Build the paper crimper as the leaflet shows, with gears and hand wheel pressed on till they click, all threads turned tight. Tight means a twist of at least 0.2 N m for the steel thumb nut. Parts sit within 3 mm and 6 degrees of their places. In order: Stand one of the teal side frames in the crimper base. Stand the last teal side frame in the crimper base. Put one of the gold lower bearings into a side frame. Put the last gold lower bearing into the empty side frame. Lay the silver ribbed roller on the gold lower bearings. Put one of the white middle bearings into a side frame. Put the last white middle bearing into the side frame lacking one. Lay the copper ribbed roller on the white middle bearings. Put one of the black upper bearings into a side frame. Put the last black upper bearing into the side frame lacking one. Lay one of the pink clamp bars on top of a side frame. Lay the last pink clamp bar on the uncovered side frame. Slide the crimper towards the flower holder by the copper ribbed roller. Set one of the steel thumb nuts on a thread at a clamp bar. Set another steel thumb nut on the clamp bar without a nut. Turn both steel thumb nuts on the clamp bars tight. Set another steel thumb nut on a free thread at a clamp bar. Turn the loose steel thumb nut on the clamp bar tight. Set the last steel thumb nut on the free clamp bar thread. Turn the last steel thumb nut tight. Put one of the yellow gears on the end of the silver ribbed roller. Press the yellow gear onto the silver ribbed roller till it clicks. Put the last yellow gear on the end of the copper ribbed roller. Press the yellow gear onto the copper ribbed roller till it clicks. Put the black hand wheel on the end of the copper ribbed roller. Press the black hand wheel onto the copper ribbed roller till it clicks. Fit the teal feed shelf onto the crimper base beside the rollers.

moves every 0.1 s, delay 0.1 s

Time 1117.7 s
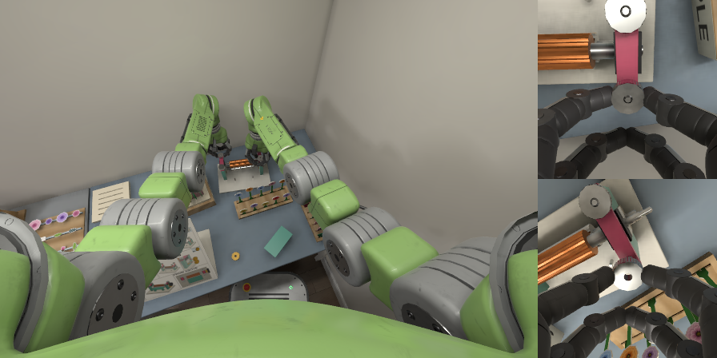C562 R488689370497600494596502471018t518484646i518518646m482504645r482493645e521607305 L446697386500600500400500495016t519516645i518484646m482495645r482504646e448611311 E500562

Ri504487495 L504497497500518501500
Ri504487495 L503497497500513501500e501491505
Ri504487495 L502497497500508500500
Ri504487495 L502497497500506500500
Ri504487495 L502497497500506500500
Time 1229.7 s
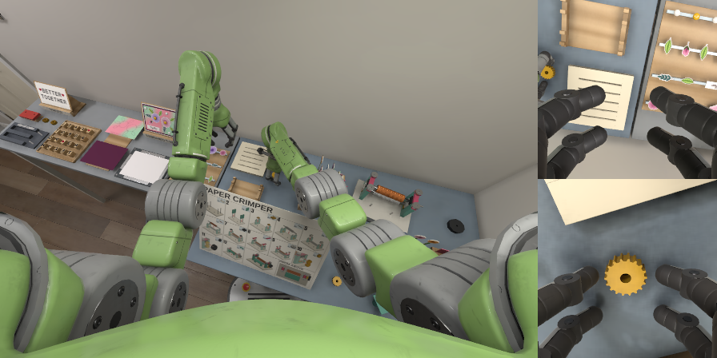C562 R509710364509599495552500585043t519471646i518530646m482529647r482471647e527616300 L458648364500600500401500515033t519525647i518475647m482476646r482525647e452606290 E500562

Rt500504500m500495500
Rt500504500m500495500r500506500
Rt500504500i500496500m500495500r500506500
Rt500504500i500496500m500495500r500506500
Rt500504500i500496500m500495500r500506500
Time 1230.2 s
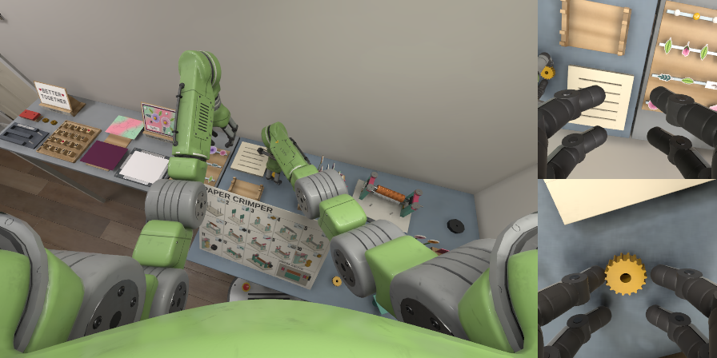C562 R509710364509599495552500585031t519478646i518525646m482521647r482480647e527616300 L458648364500600500401500515033t519525647i518475647m482476646r482525647e452606290 E500562

Rt500504500i500496500m500495500r500506500
Rt500504501i500496501m500495500r500506500
Rt500499500i500501500m500495500r500506500
Rt500499500m500495500r500506500
Rm500495500r500506500
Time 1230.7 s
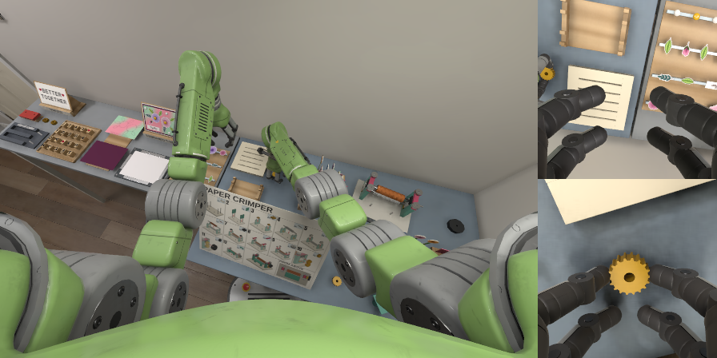C562 R509710364509599495552500585028t519480647i518524647m482515647r482488647e527616300 L458648364500600500401500515033t519525647i518475647m482476646r482525647e452606290 E500562

Rm500495500r500506500
Rm500495500r500506499
Rm500495500
Rm500495500
Rt500503499i500496499m500496498r500504498
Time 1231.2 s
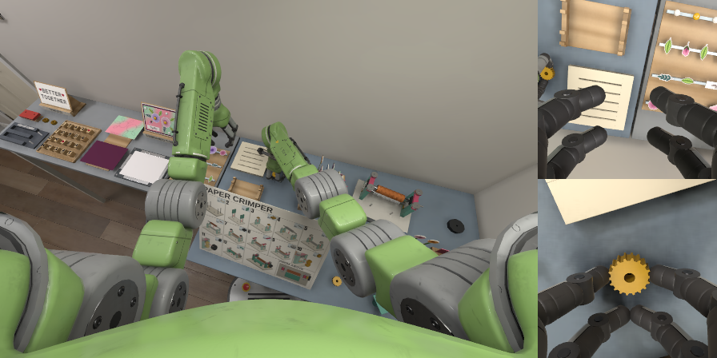C562 R509710364509599494552500585028t519480647i518524646m482508647r482495647e527616300 L458648364500600500401500515033t519525647i518475647m482476646r482525647e452606290 E500562

Rt500508497i500489497m500489494r500512494
Rt500514495i500481494m500482490r500519490
Rt500514495i500481494m500481490r500520489
hold
Ri500481494r500519490
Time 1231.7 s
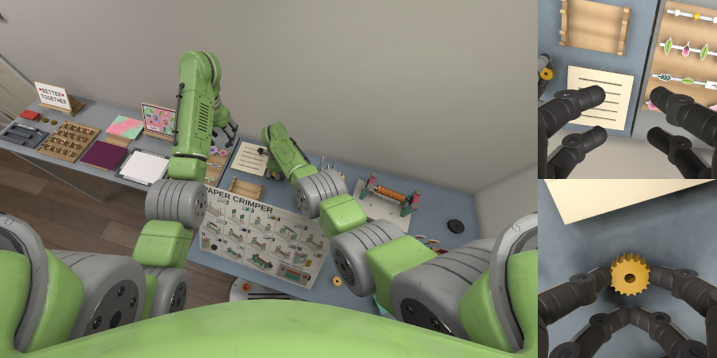C562 R509710364509599494552500585024t519483646i518522646m482507646r482497646e527616300 L458648364500600500401500515033t519525647i518475647m482476646r482525647e452606290 E500562

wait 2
R501489498
R501479498500501500500
R500475500502509501500
R501477500503520501500
R501478502503533502500
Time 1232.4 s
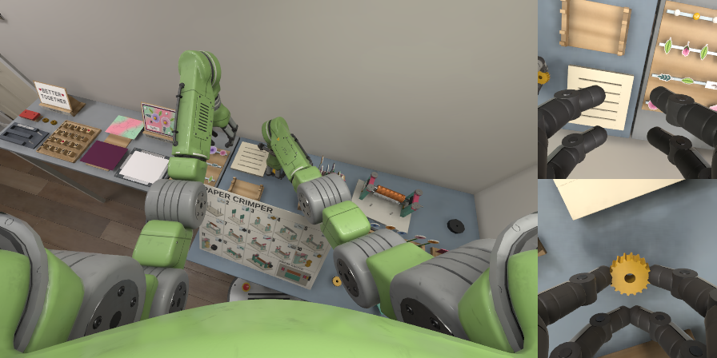C562 R509702364508600496560499580024t519483646i518522646m482507646r482497646e529616297 L458648364500600500401500515033t519525647i518475647m482476646r482525647e452606290 E500562

R502479504504543503500
R503480505504548503500
R504480505503549504500
R504479506502549505500
R504479505501550505500
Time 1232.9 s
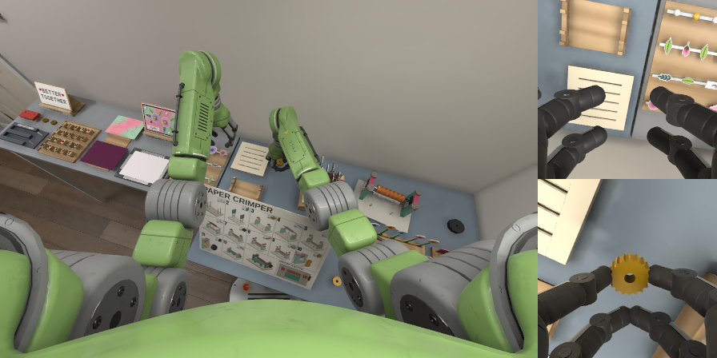C562 R510691367499600499599501512024t519483646i518522646m482507646r482497646e532618294 L458648364500600500401500515033t519525647i518475647m482476646r482525647e452606290 E500562

R505478506500550505500
R505478505499550505500
R506478505498550506500
R507478505497549506500
R508477505497549506500
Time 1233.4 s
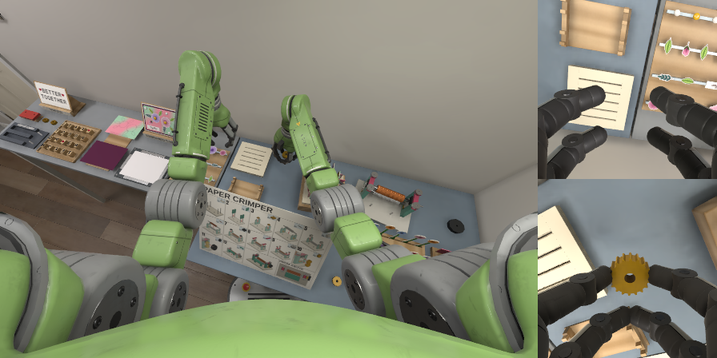C562 R512679371489599503563510423024t519483646i518522646m482507646r482497646e537619293 L458648364500600500401500515033t519525647i518475647m482476646r482525647e452606290 E500562

R509477505496549505500
R509477504495549505500
R509477504495550506500
R510478503494550506500
R511479503494549506500
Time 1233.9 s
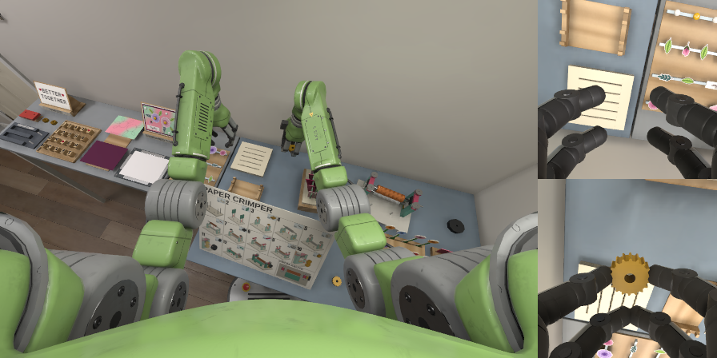C562 R517667373483598508477504403024t519483646i518522646m482507646r482497646e540619293 L458648364500600500401500515033t519525647i518475647m482476646r482525647e452606290 E500562

R512479502494549506500
R513479501493549505500
R514480500493549505500
R514480499494549506500
R515482497494549506500
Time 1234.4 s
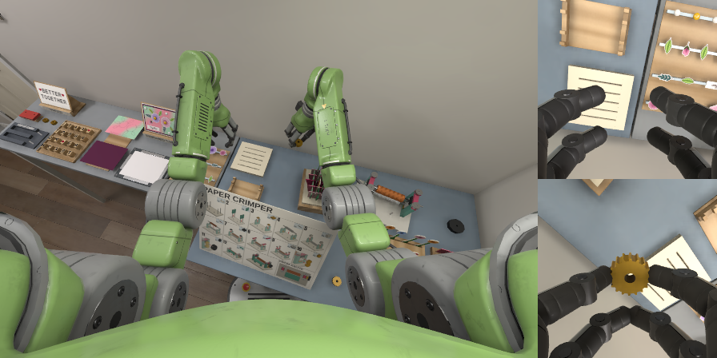C562 R524656375482598513410489458024t519483646i518522646m482507646r482497646e542619293 L458648364500600500401500515033t519525647i518475647m482476646r482525647e452606290 E500562

R517483497494549505500
R517485496494549505500
R518486494495549505500
R520488492495549506500
R521490490496549506500
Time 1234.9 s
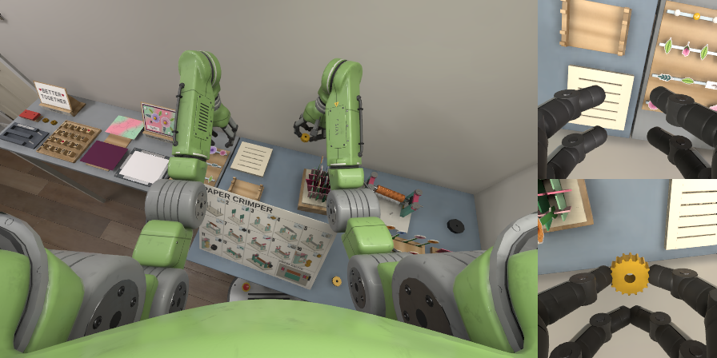C562 R533649372486597518414479546024t519483646i518522646m482507646r482497646e545621291 L458648364500600500401500515033t519525647i518475647m482476646r482525647e452606290 E500562

R523493488497550505500
R523496487497549505500e505506490
R522499485498546506500e505508488
R521502485499542505500e505509487
R517504486500535505500
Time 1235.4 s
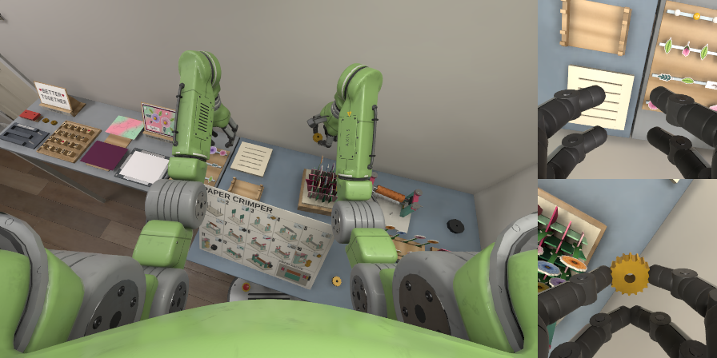C562 R545647366494597523481476595024t519483646i518522646m482507646r482497646e548625285 L458647364500600500401500515033t519525647i518475647m482476646r482525647e452606290 E500562

R514503489500528504500
R509503492500519503500
R504502495500512502500
R501501498500506501500
hold
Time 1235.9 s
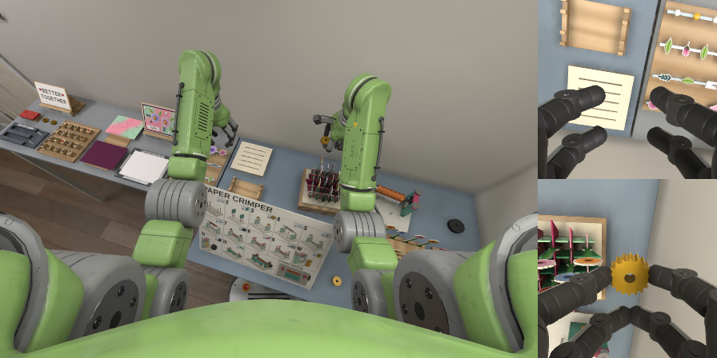C562 R550649363496597525513476596024t519483646i518522646m482507646r482497646e549628281 L458647365500600500401500515033t519525647i518475647m482476646r482525647e452606290 E500562

R500499499
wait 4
R499500498
Rt500511496i500481493
hold
hold
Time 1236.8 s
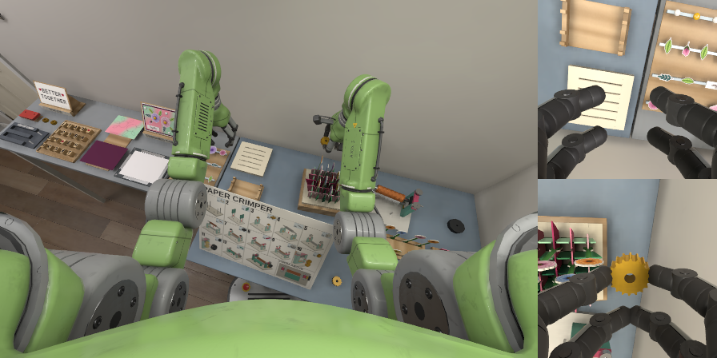C562 R550649363496597525514476596024t519482646i518522646m482507646r482497646e549629281 L458647364500600500401500515033t519525647i518475647m482476646r482525647e452606290 E500562

B499497498
B496489491
B492477481
B487464472
R508499497 B483454464
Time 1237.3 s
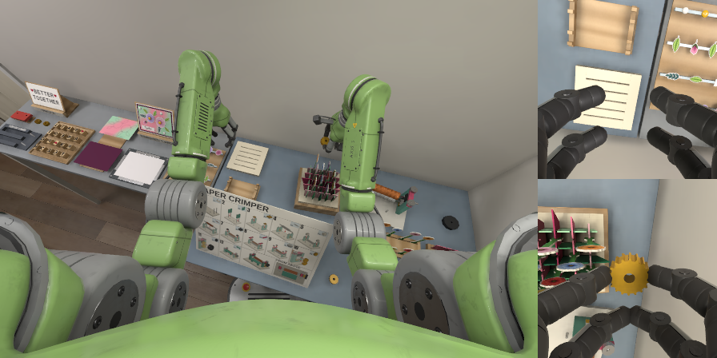C562 R551649362497597525513476596024t519482646i518522646m482507646r482497646e552628280 L459648364501600500401501515033t519525647i518475647m482476646r482525647e455606289 E500562

B480447458
B478443455
B478442454
B479444455
B481449458
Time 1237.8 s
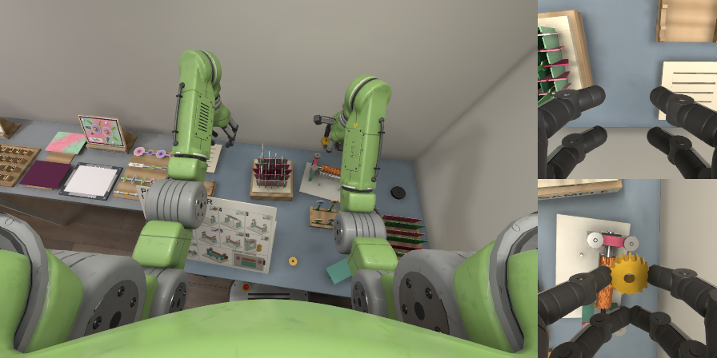C562 R549649362496597525514476596024t519482646i518522646m482507646r482497646e548628281 L457647364499600500401499515033t519525647i518475647m482476646r482525647e451606290 E500562

B483456465
B487466472
B491477481
B496489491
hold
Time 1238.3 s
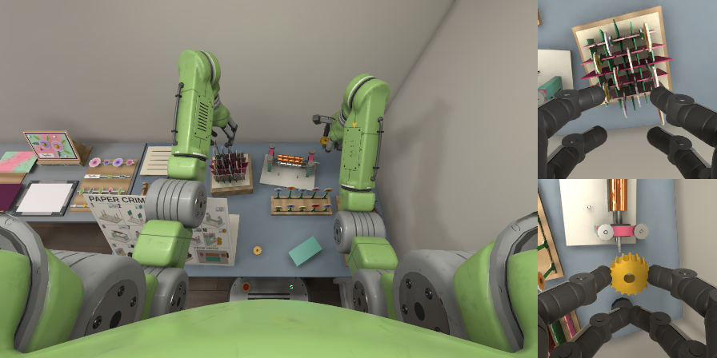C562 R548649363496597525514476596024t519482646i518522646m482507646r482497646e546628282 L456647365499600500401499515033t519525647i518475647m482476646r482525647e450606291 E500562

hold
hold
hold
hold
hold
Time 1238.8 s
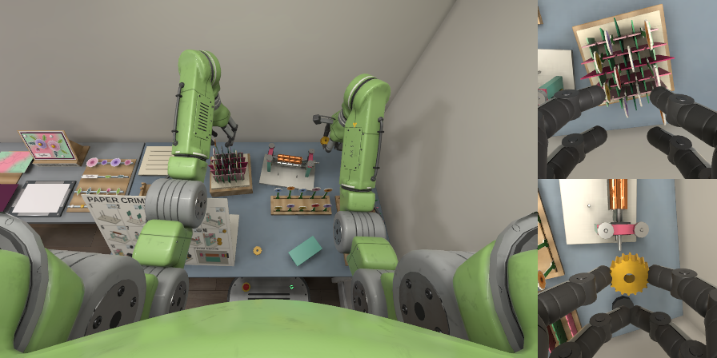C562 R550649363497597525514476596024t519482646i518522646m482507646r482497646e550628281 L458648364500600500401500515033t519525647i518475647m482476646r482525647e453606290 E500562

hold
hold
hold
R501509501 L507499502
R505521502 L519498505
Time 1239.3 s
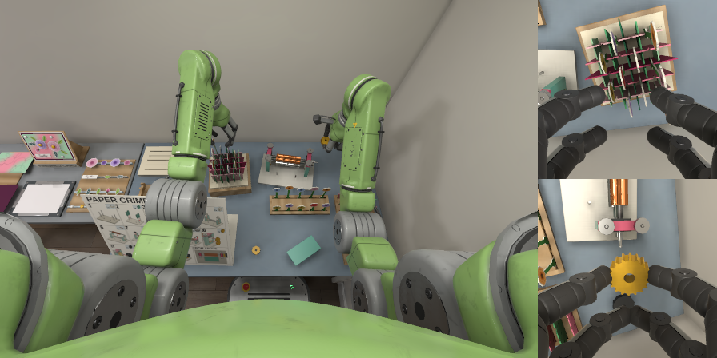C562 R550649363496597525514476596024t519482646i518522646m482507646r482497646e549629281 L458647365500600500401500515033t519525647i518475647m482476646r482525647e453606291 E500562

R511536505 L535499510
R516546507500501500500 L547501514
R516550508 L556506516
R514546508 L558513517500500499500
R510537506 L553524516
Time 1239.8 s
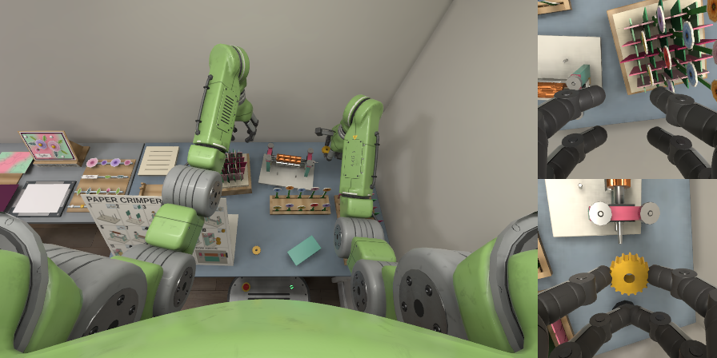C562 R556671367497597524515477596024t519482646i518522646m482507646r482497646e551636279 L480649372499600499401499515033t519525647i518475647m482476646r482525647e464605300 E500562

R506529504 L544534515
R503527501 L529543512
R500526499 L516545509502500499500
R499521499 L507542505
R498515499 L502534502
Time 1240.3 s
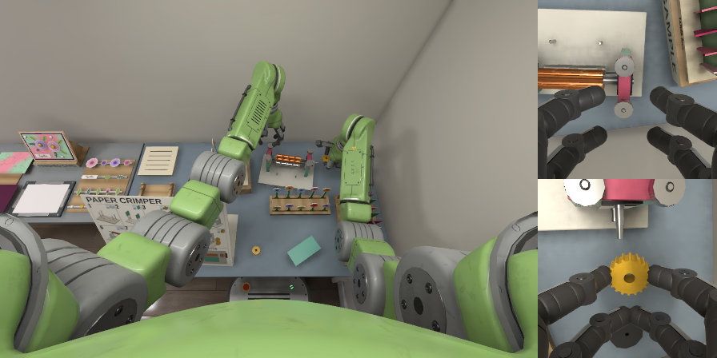C562 R558687368497597524515476596024t519482646i518522646m482507646r482497646e551638277 L498669379500600499401500515033t519525647i518475647m482476646r482525647e471608307 E500562

R499508499 L499525500
L498516499
L498507499
hold
hold
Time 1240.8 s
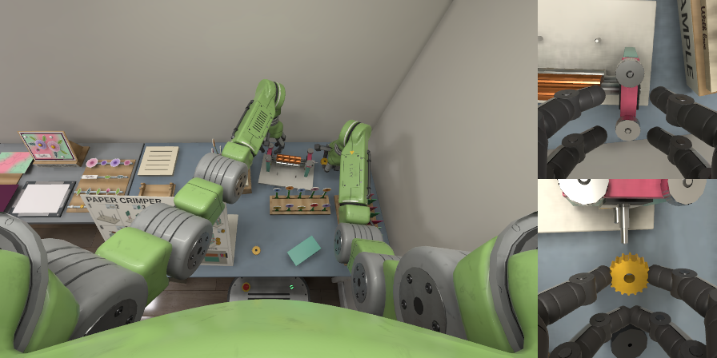C562 R558690368497597525515476596024t519482646i518522646m482507646r482497646e551638276 L498679379500600500401500515033t519525647i518475647m482476646r482525647e471610307 E500562

hold
hold
hold
L498497499
hold
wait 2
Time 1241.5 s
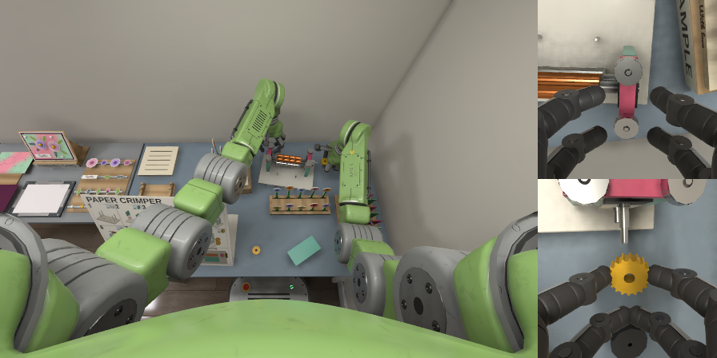C562 R558690369497597525514476596024t519482646i518522646m482507646r482497646e551638277 L498679380500600500401500515033t519525647i518475647m482476646r482525647e471610307 E500562

R494501498501501500500i500483494m500483491r500518491 L499505497500501500500
R491504498t500510497i500485495m500484493r500516492 L499512497
R493506499t500509497i500486495m500486493r500514492 L499516497
R497507500t500508497i500487496m500487494r500514493 L499515499
R499507501t500508497i500488496r500513494 L499514499
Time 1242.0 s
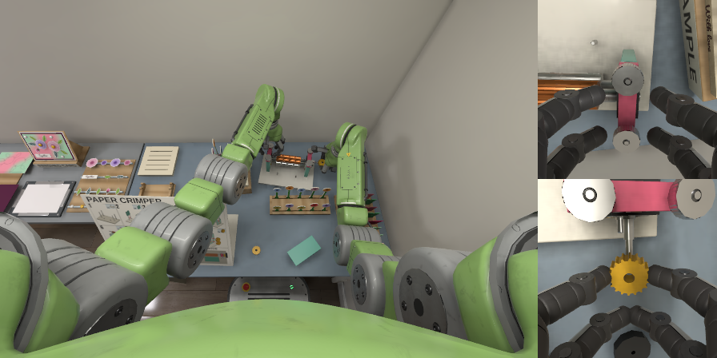C562 R556693369497597525515475596024t519482646i518522646m482507646r482497646e550639276 L498685379500600500401500516033t519525647i518475647m482476646r482525647e471611307 E500562

R499507501m500488494r500512494 L499511498
R497506501t500507497i500489496 L499506498
R496506501i500489497m500488495r500512494
R494504501i500490497
R494503500t500508498m500489495
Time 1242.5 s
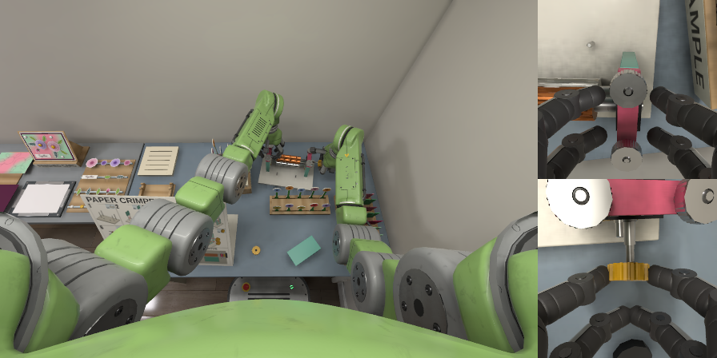C562 R555696370497597525515475596024t519481646i518522645m482508646r482496646e550639276 L498688379500600500401500516033t519525647i518475647m482476646r482525647e471611307 E500562

R496501500
Rr500511495
R503499499
R506500498 L499499499
R504505497
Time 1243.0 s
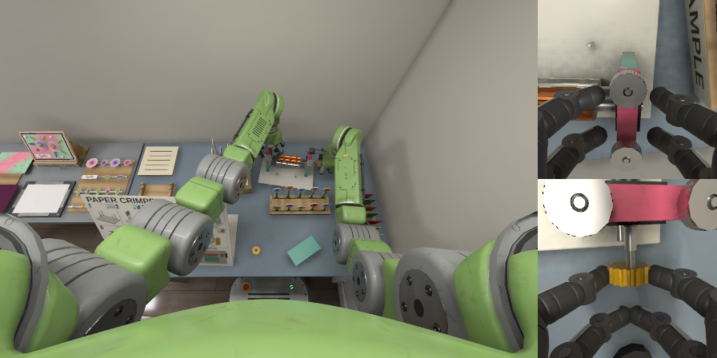C562 R555697370497597525515475596024t519481647i518522645m482508646r482496646e550639277 L498688379500600500401500516033t519525647i518475647m482476646r482525647e471611307 E500562

R499511497
R494512499
R490509500
R490504500
R493501500
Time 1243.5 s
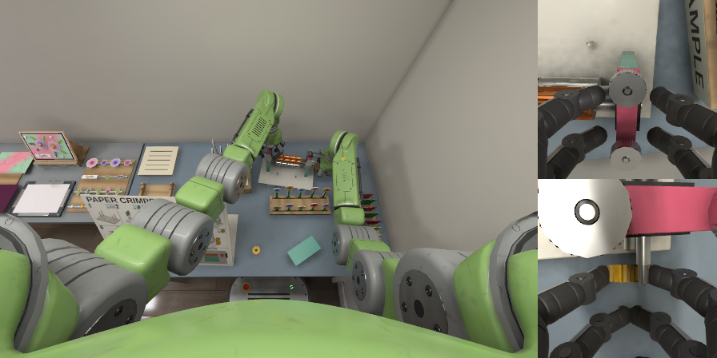C562 R553702369497597525515476596024t519481647i518522645m482508646r482496646e549639276 L498688379500600500401500516033t519525647i518475647m482476646r482525647e471611307 E500562

hold
hold
hold
R509497498
R518495497
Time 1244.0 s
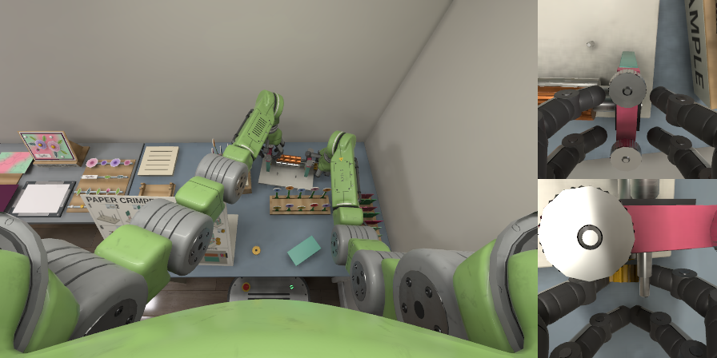C562 R554702369497597525515475596024t519481647i518522645m482508646r482496646e550639276 L498688379500600500401500516033t519525647i518475647m482476646r482525647e472611307 E500562

R516491497
R508487498
R500484499
R495485500
R494490501
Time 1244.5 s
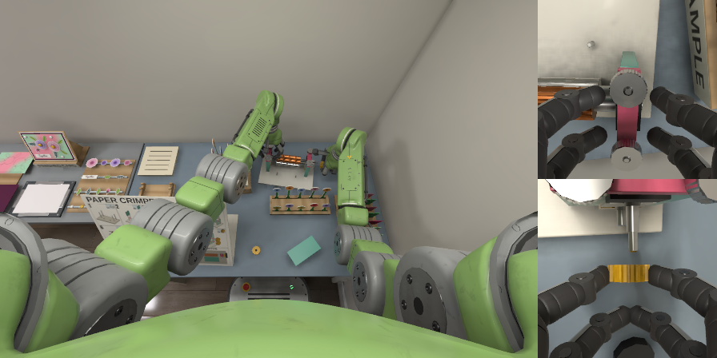C562 R557696369497597526515475596024t519481647i518522645m482508646r482496646e550639276 L498688379500600500401500516033t519525647i518475647m482476646r482525647e471611307 E500562

R494496500499500500500
R492500501t500508497i500491498
R491503501
R491503501
R493500501
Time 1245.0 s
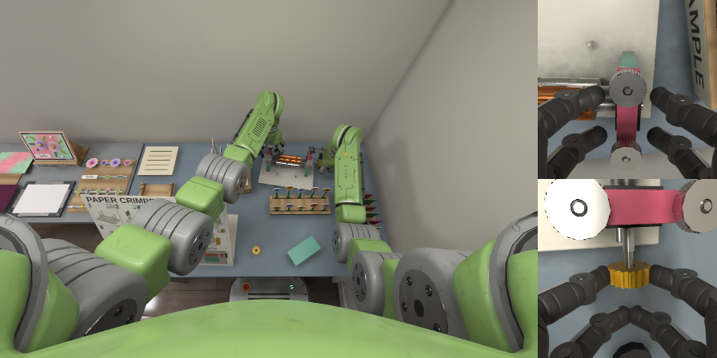C562 R554696370497597525515476596024t518482646i518522646m482508646r482496646e549638277 L498688379500600500401500516033t519525647i518475647m482476646r482525647e471611307 E500562

R495499500
R498498500
R504498498
R509499497
R507505497
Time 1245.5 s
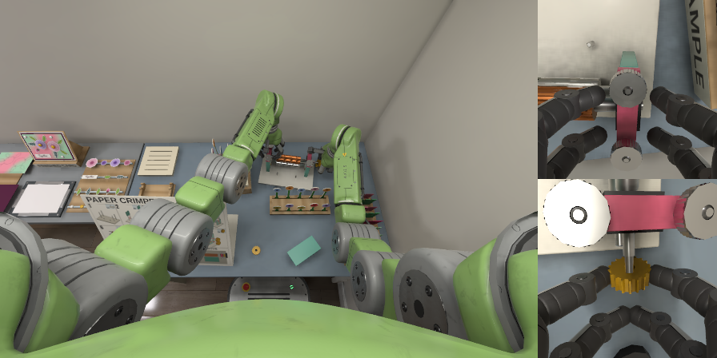C562 R555696370497597525515476596025t519482646i518523646m482508646r482496646e550638277 L498688379500600500401500516033t519525647i518475647m482476646r482525647e471611307 E500562

R500511497
R493512499
R490509500
R491504500
R493501500
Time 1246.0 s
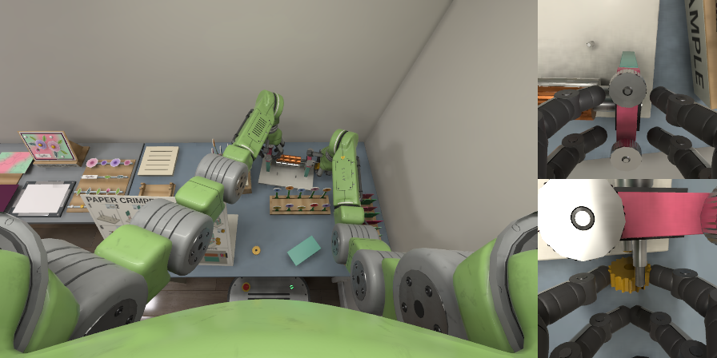C562 R553701370497597525515476596024t519482646i518523646m482508646r482496646e549639277 L498688379500600500401500516033t519525647i518475647m482476646r482525647e471611307 E500562

hold
hold
hold
R498500499t500511496i500483494m500483491r500517491 Lt500495500i500505500m500505500r500494500
R497500499t500514494i500478492m500478488r500521488
R496500499t500515494r500522487 Lt500495500i500505500m500505500r500494500
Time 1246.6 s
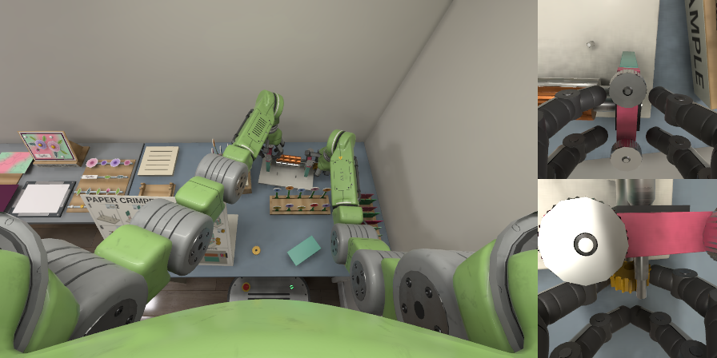C562 R551702370497597525515476596024t519482646i518522646m482507646r482497646e549639277 L498688379500600500401500516027t519521647i518478647m482479647r482521647e471611307 E500562

R496499499i500478492m500478488 Lt500495500i500505500m500505500r500494500
R496499499t500515494r500522487 Lt500495500i500505500m500505500r500494500
R496499499 Lt500495500i500505500m500505500r500494500
R496499499 Lt500495500i500505500m500505500r500494499
R496499500 Lt499500500i500505500m500501500r500499499
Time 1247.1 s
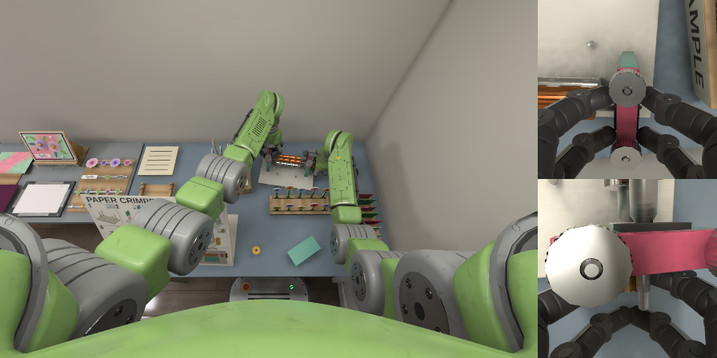C562 R550702370497597525515476596023t519482646i518522646m482507646r482497646e548639277 L498688379500600500401500516015t519515647i518484647m482484647r482515647e471611307 E500562

R496499500 Lt500496498i500506498m500506498r500493497
R496499500 Lt500494497i500509496m500509496r500490496
R497499499 Li500508496
Li500508496m500509496r500489496
Lt500493497i500509496m500510496r500488495
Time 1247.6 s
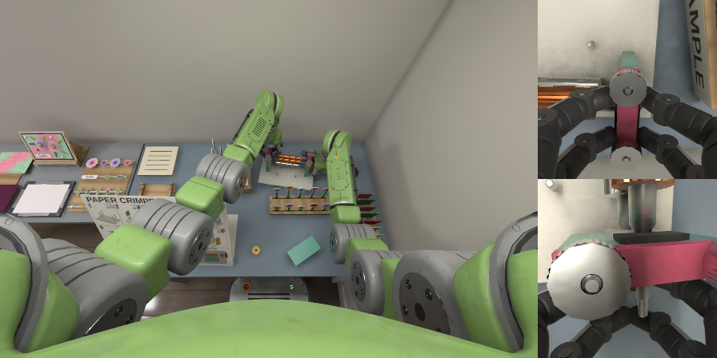C562 R549702370497597525515476596023t518482646i518522646m482507646r482497646e548639277 L498688379500600500401500516012t519514646i518486646m482486646r482514647e471611307 E500562

Lt500492497i500511496m500511496r500487495
Lt500491496i500512495m500513495r500486494
Li500513495m500514495r500485494
Rt500512496i499483494m500483492r500517491 Lt500490496i500515494m500515494r500483493
Rt500504499i500494499m500494498r500506498 Lt500489496i500516493m500517493r500482493
Rt500499500i500501500m500501500r500499500 Lt500488495i500517493m500518492r500481492
Rt500499500i500501500m500501500r500499500 Li500518492m500519492r500480491
Rt500498500i500502500m500501500r500498500 Lt500487494i500520491m500520491r500479490
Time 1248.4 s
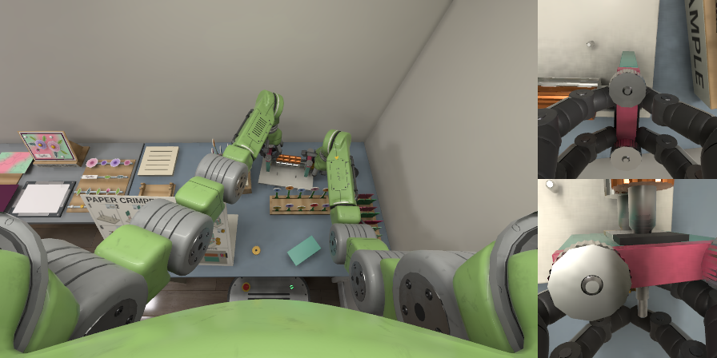C562 R549702370497597525515476596025t518481647i518523646m482508647r482496647e548639277 L498688379500600500401500516011t519513646i518486646m482486646r482513646e471611307 E500562

Rt500498500i500502500m500502500 Lt500486494i500521490m500522490r500478490
Rt500494500i500505500m500507500r500493500
Rt500490500i500510500m500517500r500483500
Rt500493500i500508500m500516500r500480500
Rt500498500i500503500
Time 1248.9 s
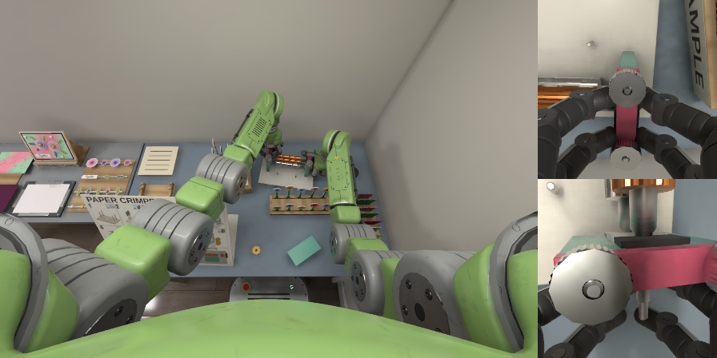C562 R549702370497597525515476596042t518473647i518530646m482519647r482485647e548639277 L498688379500600500401500516010t519513646i518486646m482486646r482513646e471611307 E500562

Ri500499500
Ri500497500
Ri500496500
Ri500496500r500499500
R500499499
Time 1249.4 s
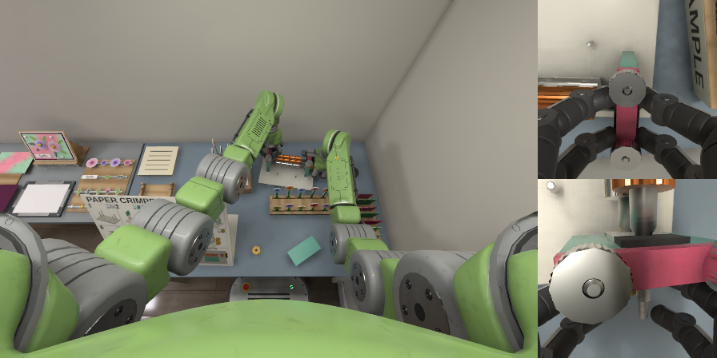C562 R549702370497597525515476596042t518472647i518530646m482527647r482473647e548639277 L498688379500600500401500516010t519513646i518486646m482486646r482513646e471611307 E500562

R504499499
R508499499
R510499499
R509499499
R505498499
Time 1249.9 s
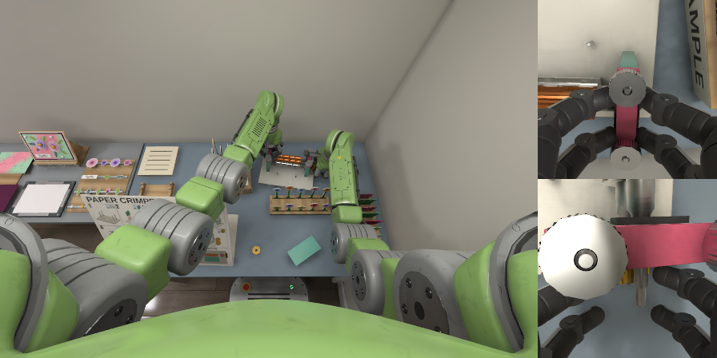C562 R551702370497597525515476596039t518472647i518527646m482527647r482473647e549639277 L498688379500600500401500516010t519513646i518486646m482486646r482513646e471611307 E500562

hold
R500499499
hold
Rt500503500i500498500m500497500r500503500 Lt500482491i500527486m500527486r500473486
Rt500508500i500492500m500491500r500508500 Lt500471482i500541472m500541471r500459471
Rt500512500i500489500m500488500r500512500 Lt500470482m500542471r500458471
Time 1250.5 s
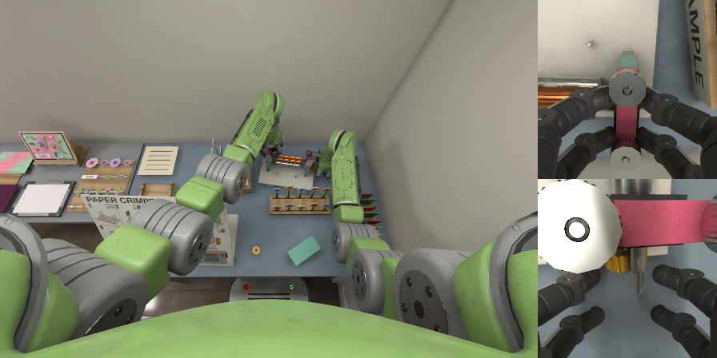C562 R553702370497597525515476596037t518474647i518527646m482526647r482474647e549639277 L498688379500600500401500516010t519513646i518487646m482486646r482512646e471611307 E500562

Rt500512500i500489500m500488500r500512500 Lt500470481m500542470r500458470
Rt500505499i500494499m500493498r500507498 Li500541471m500543469r500458469
Rt500517493i500476490m500476489r500524489 Lt499469480i500542469m500544468r500457468
Rt500502500i500497500m500498500r500502500 Lm500544467r500456467
Rt500508497i500489496m500489496r500511496 Lt500468479i500543467m500545465r500455466
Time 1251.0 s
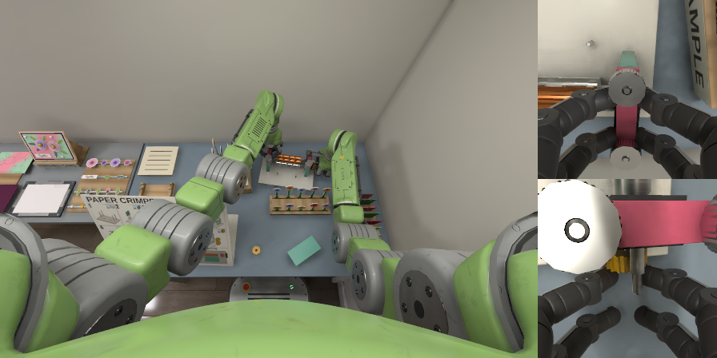C562 R553702370497597525515476596000t518493643i518507643m482506643r482494642e549639277 L498688379500600500401500517008t519512645i518488645m482487646r482511646e471611307 E500562

Rt500512494i500484492m500482491r500518491 Li500544466m500546464r500455464
Rt500499501i500502501m500501501r500499501 Lt500467478i500545465m500547463r500454464
Rt500501500i500497500m500496499r500504499 Lt499466477i500545464m500547462r500453462
Rt500503499i500495499m500494498r500506498 Lt499466476i500546463m500548461r500453461
Rt500502499i500496499m500496498r500504498
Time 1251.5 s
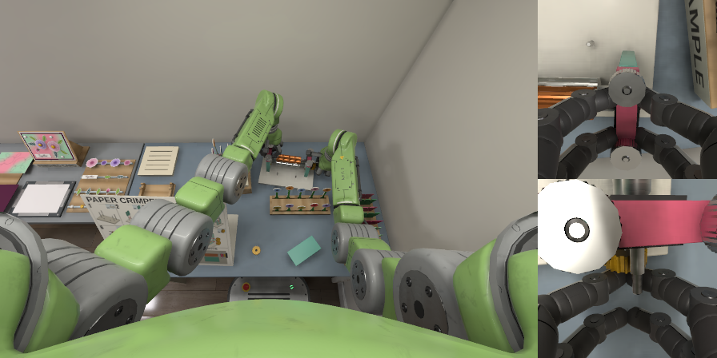C562 R553702370497597525515476596000t518492645i518506644m482506644r482493644e549639277 L498688379501600500401501517008t519512645i518488645m482487646r482511646e471611307 E500562

Rt500500501i500499500m500499500r500502500
Rt500499501i500501501m500501501r500500501
Rt500499501i500502501m500502501r500499501
Rt500499500i500503501r500498500
R498499499t500496501i500506502m500505501r500495501
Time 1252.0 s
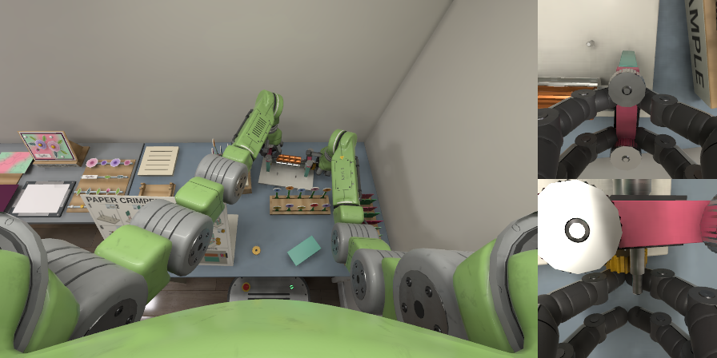C562 R553702370497597525515476596000t518491646i518507645m482508645r482492645e549639277 L498688379501600500401501517008t518512645i518488645m482487645r482511646e471612307 E500562

R496499499
hold
R498499499
L499499498500500500500
R500499499
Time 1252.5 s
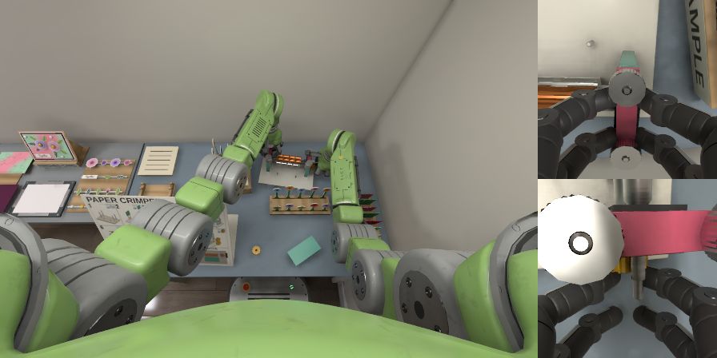C562 R552701370497597525515476596008t518488647i518512647m482512646r482488646e549639277 L498688379501600500401501517008t518512645i518488645m482487645r482511646e471612307 E500562

hold
R498499499
R496499500 L500499499500499501500
R503499499
R515499497
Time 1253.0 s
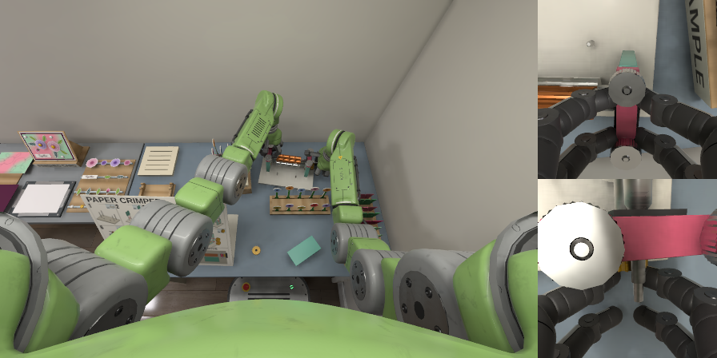C562 R551701370497597525515476596009t518488647i518512647m482512646r482488646e549639277 L498688379500600501401500516008t518512645i518488645m482487645r482511646e472611307 E500562

R516500496
hold
hold
R500499499
hold
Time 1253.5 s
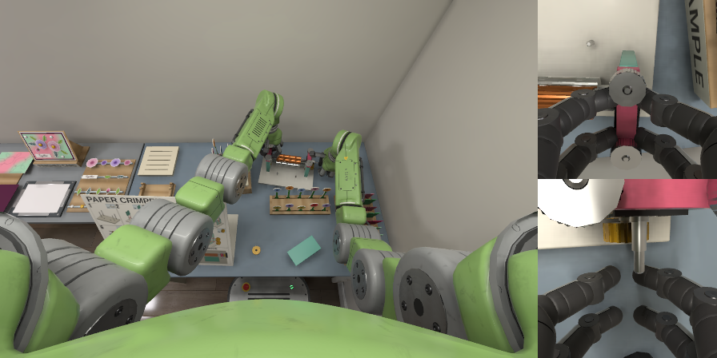C562 R556702370497597525515476596009t518488647i518512647m482512646r482488646e550639277 L498688379500600500401500516008t518512645i518488645m482487645r482511646e471611307 E500562

hold
hold
hold
hold
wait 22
Lt501466477m499548460
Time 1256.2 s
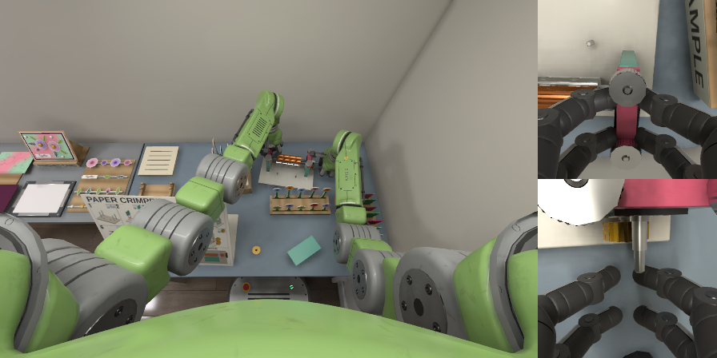C562 R556702370497597525515476596009t518488647i518512647m482512646r482488646e550639277 L498688379500600501401500516008t518512645i518487645m482487645r482512646e472611307 E500562

hold
hold
hold
hold
hold
hold
